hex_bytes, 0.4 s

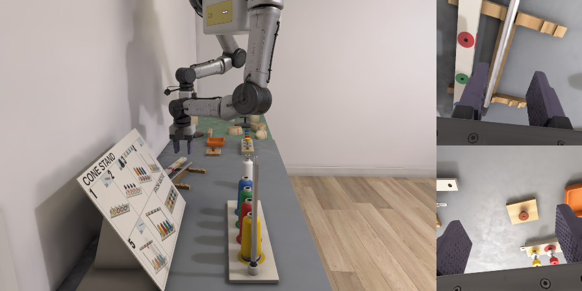R -152 286 1527, 0 100 0, 14 0 99, 94. L -145 386 1242, 0 100 5, 98 1 -21, 44. Base. Camera 497, 0 29 96, 100 1 0

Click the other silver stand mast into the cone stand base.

80080080080080080000088A78F8C57ED766919887800800800
